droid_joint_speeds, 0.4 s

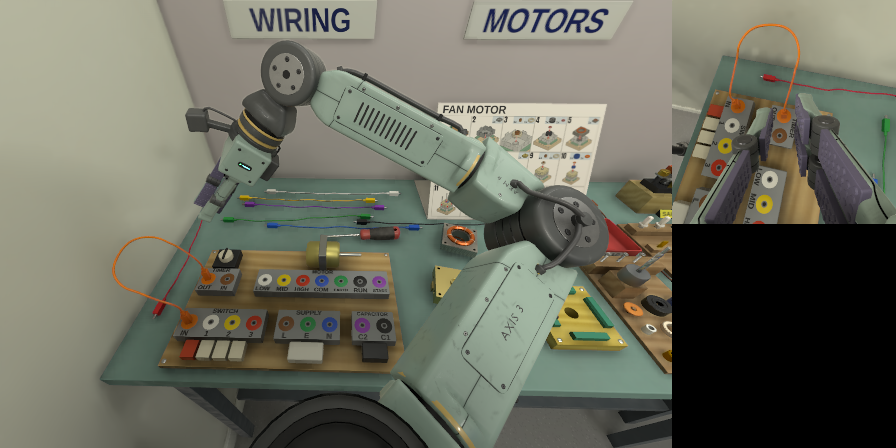R joints 49 100 -61 115 132 -75 152, 574 217 223, -14 64 -76, 98 21 0, 19. Torso joints 619. Base. Camera 239 2 504, 73 2 -69, 2 -100 0

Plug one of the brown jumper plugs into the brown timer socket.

[0.00, 0.00, 0.00, 0.00, 0.00, 0.00, 0.00, 0.84, 0.000, 0.000, -0.025, -0.001]
